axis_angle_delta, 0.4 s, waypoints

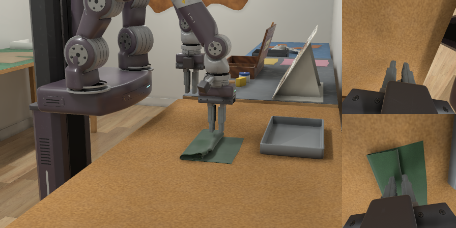R 449 -184 47, 0 0 -100, 100 -1 0, 16. L 297 97 92, -1 0 -100, -100 1 1, 15. Base. Camera 719 -1432 413, -30 92 -25, 95 31 -1

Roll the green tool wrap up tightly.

right position: -5.7 0.0 0.9
left position: 0.0 0.0 0.0
base: 0.0 0.0 0.0
